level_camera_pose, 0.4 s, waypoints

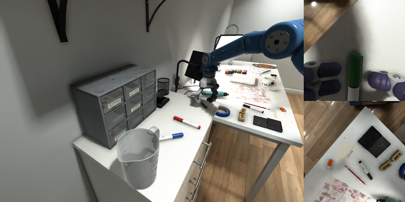R 838 186 690, 0 100 0, -98 0 -20, 126, tips 0 -75 146, 12 74 147, -12 74 147. L 296 407 685, 2 100 -9, -99 0 -17, 29, tips 0 24 130, 12 -23 131, -12 -23 131. Camera 438, -1 50 87, 100 1 0
R710547422500600500402500480126t500500500i500500500m500500500 L574602421502600491401500483029t500500500i500500500m500500500

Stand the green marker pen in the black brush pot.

L574611422502600491401500483029i500501500
